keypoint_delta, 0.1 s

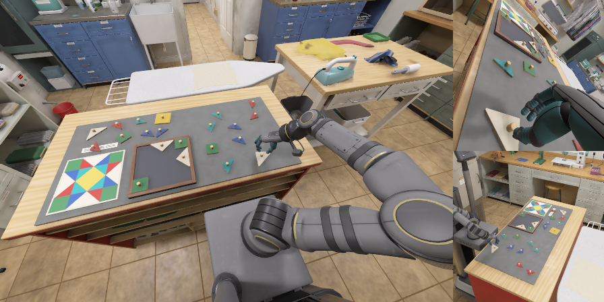R 153 512 370, -2 100 1, -92 -3 40, 21, tips 12 23 105, 18 56 106, 3 56 105. Base. Head -14 54. Camera 574, 0 81 58, 100 0 0

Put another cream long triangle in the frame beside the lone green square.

R499516502504500499496500502t500500500i500500500m500500500 B500500500
